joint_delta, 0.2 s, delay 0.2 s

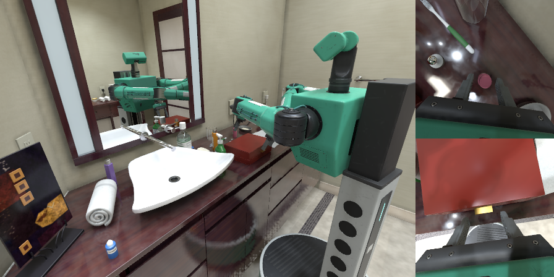R joints 93 11 -100 135 -119 90 -67, 365 29 87, 41 11 -90, 24 -97 -1, 64. L joints 90 -14 -105 36 -100 86 -75, 763 -63 67, 23 31 -92, 80 -60 0, 46. Torso joints 591. Base. Camera -372 865 569, 80 -48 -37, -53 -85 -4

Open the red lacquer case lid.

R500499500499500500500500 L549558511585514547543500 B500500500
